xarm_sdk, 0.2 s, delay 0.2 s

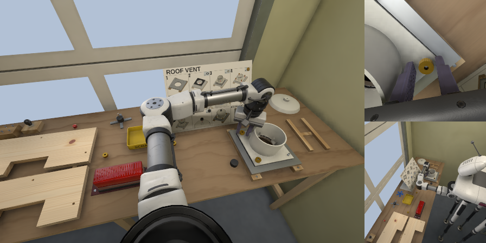R 669 -316 62, 0 0 -100, 45 89 0, 31. Base. Camera 250 -7 605, 68 -6 -73, -9 -100 0
arm.set_servo_cartesian([669.2, -316.2, 62.0, -179.9, -0.1, 153.5])
arm.set_gripper_position(236)
base.move(0.0, 0.0, 0.0)

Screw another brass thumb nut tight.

arm.set_servo_cartesian([669.2, -316.2, 61.4, -180.0, -0.1, 184.6])
arm.set_gripper_position(112)
base.move(0.0, 0.1, 0.0)
